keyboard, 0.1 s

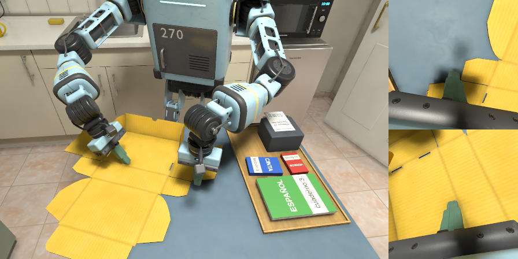R -211 594 542, 49 86 -14, -40 8 -91, 0. L 27 566 442, -2 100 -6, -96 0 26, 0. Base. Camera 612, 2 64 77, 100 -3 0

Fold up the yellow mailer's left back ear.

L> a2 f11 w2 q1
